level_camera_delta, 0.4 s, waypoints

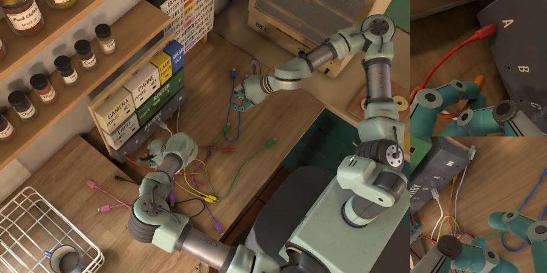R 125 1165 734, -62 77 16, 75 64 -19, 31, tips 0 28 103, 18 10 147, -18 11 147. L -159 1272 570, -50 82 29, -70 -58 43, 15, tips 0 -29 102, 6 -4 145, -8 -5 146. Base. Camera 1333, 2 89 45, 100 -2 0

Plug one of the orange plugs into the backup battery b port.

R500499499t500500499i500500500m501501500 L497503501500497500495t500501499i488504493m508501496 B500500500
